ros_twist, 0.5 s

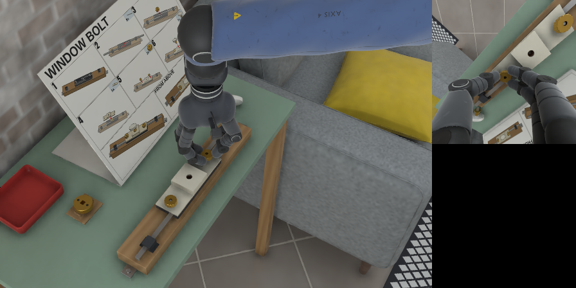R 625 -788 69, 0 0 -100, 93 37 0, 14, tips 0 -19 176, 15 16 177, -15 18 177. Base. Camera 466 -67 992, 12 -62 -77, -98 -19 0

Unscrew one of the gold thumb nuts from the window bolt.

twist: {linear: {x: 0.002, y: -0.002, z: -0.001}, angular: {x: -0.01, y: -0.01, z: 1.92}}
gripper: {position: 0.000}
thumb: {thumb_x: 0.000, thumb_y: 0.000, thumb_z: 0.000}
index: {index_x: 0.000, index_y: 0.000, index_z: 0.000}
middle: {middle_x: 0.000, middle_y: 0.000, middle_z: 0.000}
cmd_vel: {linear: {x: 0.000, y: 0.000}, angular: {z: 0.000}}
